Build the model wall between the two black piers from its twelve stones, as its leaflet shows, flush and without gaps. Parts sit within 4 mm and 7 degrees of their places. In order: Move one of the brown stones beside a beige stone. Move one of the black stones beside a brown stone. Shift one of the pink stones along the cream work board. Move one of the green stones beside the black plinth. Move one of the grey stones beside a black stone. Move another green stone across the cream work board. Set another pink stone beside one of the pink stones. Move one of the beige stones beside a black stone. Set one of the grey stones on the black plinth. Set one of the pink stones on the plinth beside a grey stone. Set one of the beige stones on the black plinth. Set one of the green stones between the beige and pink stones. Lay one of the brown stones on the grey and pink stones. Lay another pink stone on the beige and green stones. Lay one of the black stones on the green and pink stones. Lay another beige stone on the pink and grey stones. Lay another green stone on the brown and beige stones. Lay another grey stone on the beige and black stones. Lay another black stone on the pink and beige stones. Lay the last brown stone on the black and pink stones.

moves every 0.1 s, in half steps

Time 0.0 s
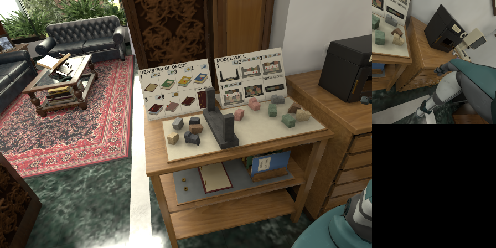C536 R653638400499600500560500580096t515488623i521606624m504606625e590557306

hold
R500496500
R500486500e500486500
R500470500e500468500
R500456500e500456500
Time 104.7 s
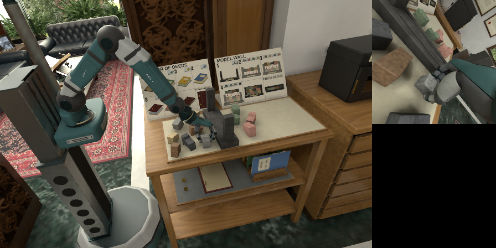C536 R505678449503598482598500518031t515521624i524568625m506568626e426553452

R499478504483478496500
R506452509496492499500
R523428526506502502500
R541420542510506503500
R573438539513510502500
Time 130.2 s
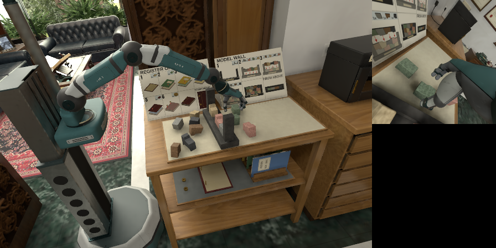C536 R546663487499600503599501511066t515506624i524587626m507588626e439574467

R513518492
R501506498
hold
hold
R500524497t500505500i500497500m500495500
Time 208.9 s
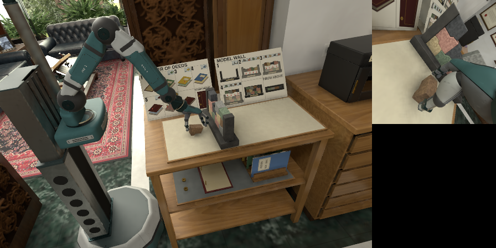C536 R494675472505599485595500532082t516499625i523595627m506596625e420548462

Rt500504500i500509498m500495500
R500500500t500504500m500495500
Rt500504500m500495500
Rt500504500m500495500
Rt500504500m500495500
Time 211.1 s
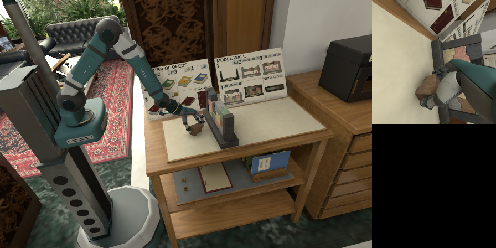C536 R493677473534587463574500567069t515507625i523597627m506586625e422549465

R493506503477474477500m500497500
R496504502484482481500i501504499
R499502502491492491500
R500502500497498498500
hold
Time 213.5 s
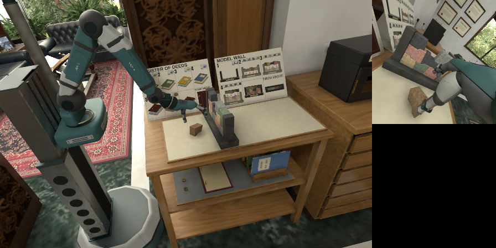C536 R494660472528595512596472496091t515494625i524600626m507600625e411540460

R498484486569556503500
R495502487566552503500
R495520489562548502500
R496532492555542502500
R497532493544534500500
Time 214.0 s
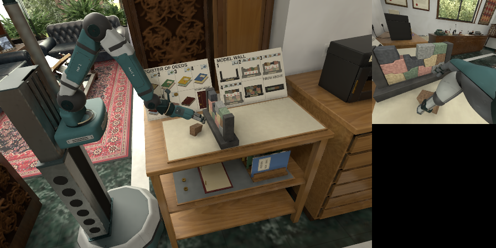C536 R493661471540579548582493443091t515494625i524600626m507600625e414543458

R499526494527520500500
R500516497
hold
R498502499
hold
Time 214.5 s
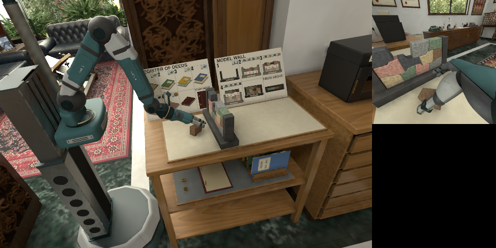C536 R493665470544572553577500436091t515494625i524600626m507600625e418546458

hold
R502526501501500498500t500504500i500496500m500495500
R502550504
R502556504503500500500t500504499m500495500
R502546501t500504499i500498499m500495500
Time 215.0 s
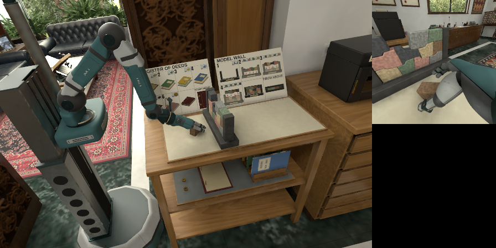C536 R493673471545572553577500436083t515498624i524596626m507596625e425552458

R500526500t500505500i500497499m500495500
Rt500507500i500496499m500495500
Rt500507500i500495500m500495500
R498500499500500500500i500493500m500495500
Rt500505500i500493500m500495500
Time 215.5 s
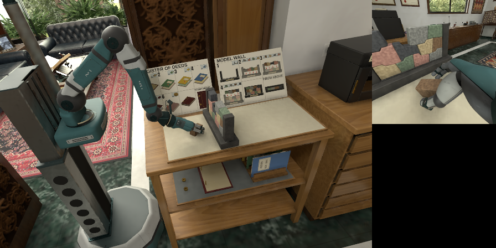C536 R493676471545572554577500436065t515507624i524587625m507587625e427555459

Rt500505500i500494500m500495500
Rt500505500i500494500m500495500
Rt500505500i500494500m500495500
Rt500504500i500495500m500495500
Rt500504500i500495500m500495500
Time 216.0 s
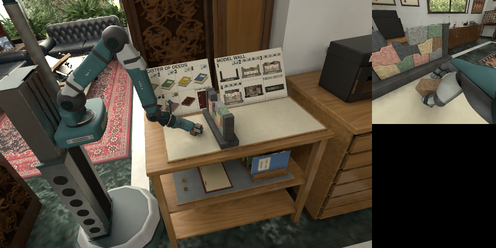C536 R493676471545572554576500436049t515514624i524579625m506579625e427555459

Rt500504500i500495500m500495500
Rt500504500i500495500m500495500
Rt500504500i500496500m500495500
Rt500503500i500496500m500495500
Rt500504500i500496500m500495500
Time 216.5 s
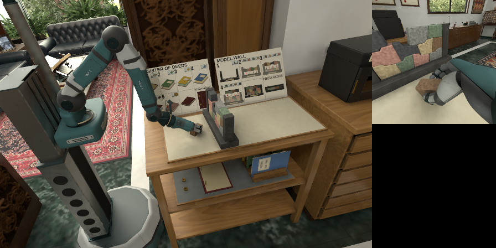C536 R493676471545572554577500436037t515519624i524572625m506572625e427555459

Ri500496500m500495500
Rt500504500i500496500m500495500
Rt500501500i500501500m500499500
Rt500505499i500499500m500498499
Rt500509498i499497499m500497498
Rt500510498i499496499m500495498
hold
Rt501510498i500495499m500494498
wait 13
R502498501486490510500
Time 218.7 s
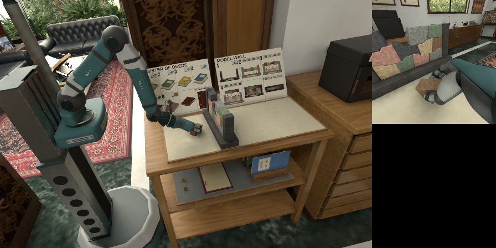C536 R493676471545572554576500436032t515522624i524569625m507569625e427555459

R505498503474480519500
R507496505469474522500
R507498505468472521500
R505498503468470517500
R505498503470468515500
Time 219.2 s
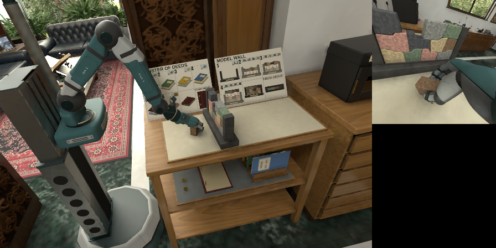C536 R494676471523588542587500452031t517522624i524569625m507568625e422550459

R505500503471466514500
R504500505470466511500
R504500505471464509500
R503500507471462506500
R503500507472462505500
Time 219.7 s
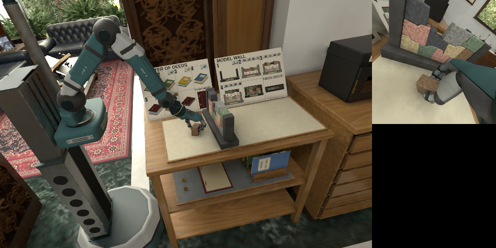C536 R494677472503598518599500484031t517522624i524569625m507568625e421548460

R503502507473462503500
R501502506473462500500
R500502507474462499500t498510498m499495499
R498502506473462496500
R498502506475462494500
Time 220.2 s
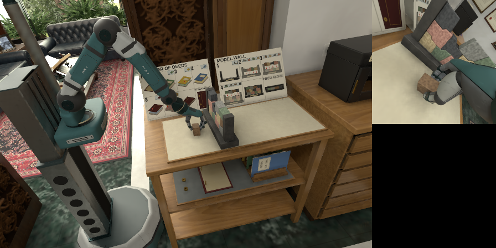C536 R494677472501600494598500518031t515522624i524569625m506568625e421548462

R498504506474462491500
R498504506474462491500
R497504505474462489500
R495504504475464487500
R495504504474466484500
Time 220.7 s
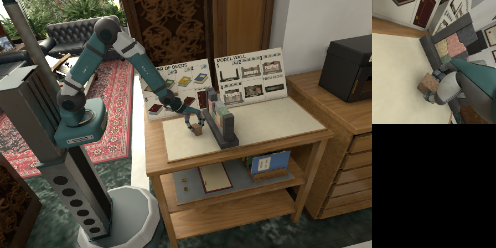C536 R494677473516595473587500550031t514522624i524569625m506569626e421549463

R495500504476468485500
R496474502485480490500
R499440502498496496500
R501402498508510503500t501510498
R502378497513516506500
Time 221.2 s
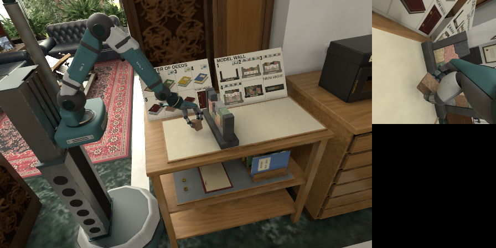C536 R494669473526591467579499561032t514522624i524569625m506569626e413542463

R504366498519522508500
R507366497520526509500
R517370500522528511500
R536378508522530511500
R566404525522528511500
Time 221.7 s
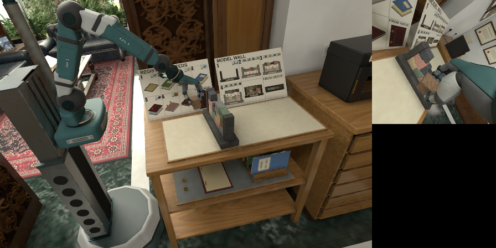C536 R497633474512597480591497541032t515522624i524569625m506569626e395531460

R593436539522524511500
R610480546520522509500
R607516547517518507500
R578552536512514504500
R545570520509510501500
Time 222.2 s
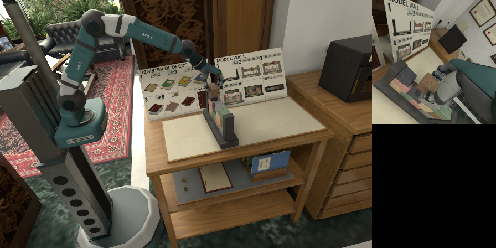C536 R521631485501600495597501523031t515522624i524569625m506569626e413542464

R517556507
R505526503t502510499
R500506500
hold
hold
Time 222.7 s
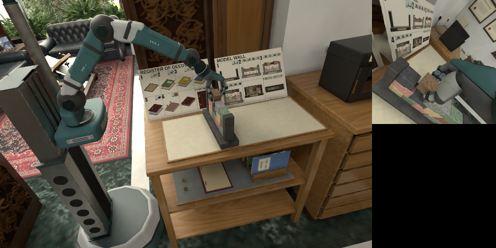C536 R523638486501600497598500521032t516522625i524569625m506568625e417546465

hold
R497510500496494499500
R497520500493490500500
R497526500494492501500
R500522500
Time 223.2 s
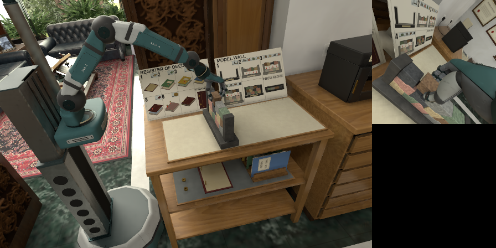C536 R523642486501600494597501526032t516522625i524569625m506568625e419547465

R500518500
R501514498
R500512497
R500508497
hold
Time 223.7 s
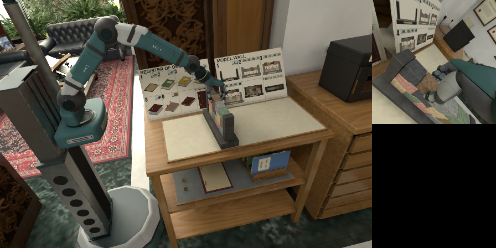C536 R523646486501600493597501526032t516522625i524569625m506568625e420548465

hold
Rt500505499i500498500m500497499
Rt500499500i500500501m500500501
R500498500t500498500i500502500m500502500
R498490499t500496500i500504500m500504500
R492464497500500497500t500490500i500510499m500512499
R479440492501502491500t500483500i500518500m500519500
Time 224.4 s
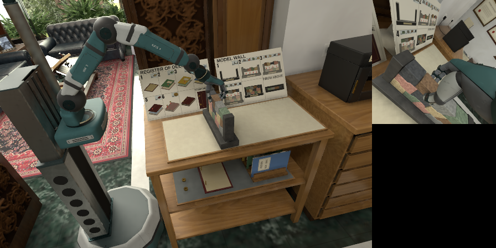C536 R522644486501600493597501526038t516519625i524573626m506572626e419547465

R446428483507506476500t500487500i500514500
R414430473513508458500
R392440465517510446500
R389452463517512441500
R397464466518510447500
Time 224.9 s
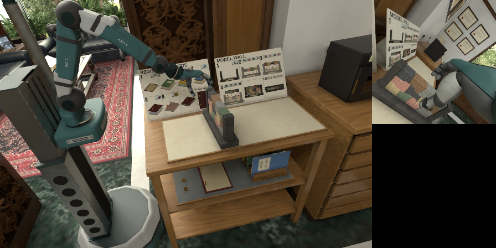C536 R502626479539592503591461516070t516504625i524589625m506589626e391530460

R412470472513508458500
R442480481507504476500
R473490490
R492498497
hold
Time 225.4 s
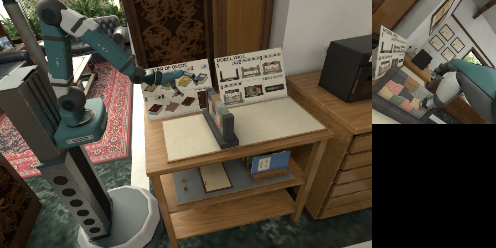C536 R489621475557582507582443510070t516504625i524589625m506589626e380527458

hold
hold
hold
hold
hold
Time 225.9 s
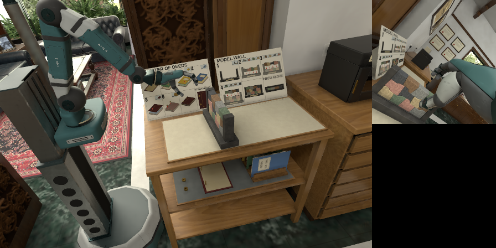C536 R489621475556582507582443510070t516504625i524589625m506589626e380527458

hold
hold
hold
hold
hold
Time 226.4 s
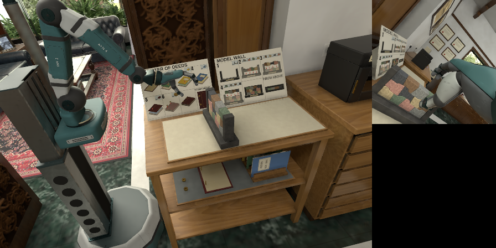C536 R489621475556582507582443510070t516504625i524589625m506589626e380527458

done
